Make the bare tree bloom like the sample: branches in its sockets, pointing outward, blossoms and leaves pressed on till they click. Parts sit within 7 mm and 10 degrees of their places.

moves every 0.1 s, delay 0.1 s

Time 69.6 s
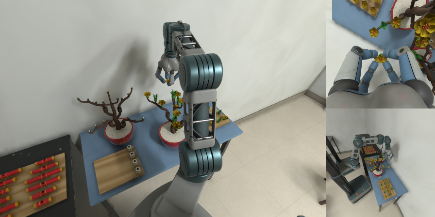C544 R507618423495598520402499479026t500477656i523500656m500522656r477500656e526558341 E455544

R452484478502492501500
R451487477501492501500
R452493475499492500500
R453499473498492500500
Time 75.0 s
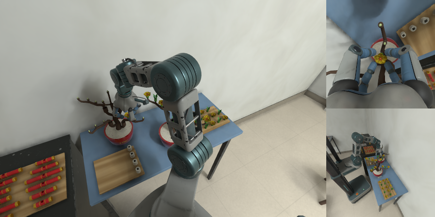C544 R456647390490598516414499448039t500471657i529500657m500529657r471500657e509555332 E455544

R507465502500501500500
R512457505499503500500
R516454513499505500500
R517454522499505500500i499500500m500499500
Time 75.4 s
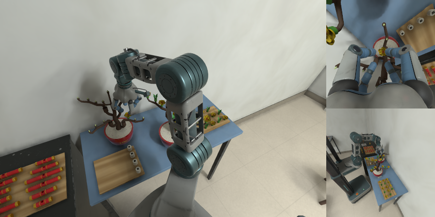C544 R459634391490598516413499450041t500470657i530500657m500530657r470500657e513554328 E455544

R518457529499506501500i500500501m500500501
R521461532500507502500i500500501m500500501
R530471533502507503500i501500500m500501500
R539482533504507503500i498500499m500498499e516503508
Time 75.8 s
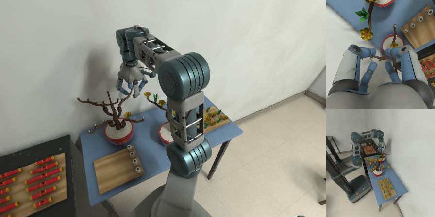C544 R467615402489598516409497458041t500470657i530500658m500530658r470500657e514554331 E455544

R546493531504507503500i500500499m500499499
R548501528502508502500
R548507525500508501500
R549512523499508500500
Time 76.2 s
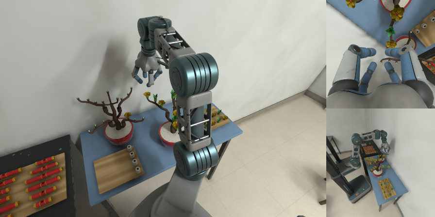C544 R485611415487597522406495467040t500470657i529500657m500529657r470500657e520555335 E455544

R550515522499508500500
R549517521499508500500
R549519519498508499500t500503499i495500498m500495498r505500498
R548520518497509499500t500499500i501500500m500501500r499500500
